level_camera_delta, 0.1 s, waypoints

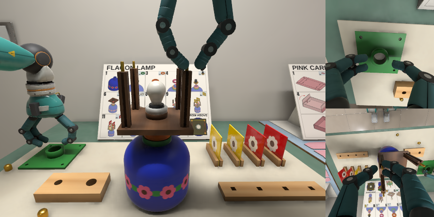R 42 -3 236, -1 100 0, -100 -1 1, 9, tips 0 -13 146, 12 13 147, -12 13 147. L -313 232 400, 0 100 0, 100 0 0, 48, tips 0 34 130, 12 -32 131, -12 -32 131. Base. Head 0 17. Camera 281, 0 30 96, 100 0 0

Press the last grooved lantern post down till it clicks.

R500501499500501500491t500506500i500492500m500492500 L500500499500501500501t500500500i500500500m500500500 B500500500 E498500
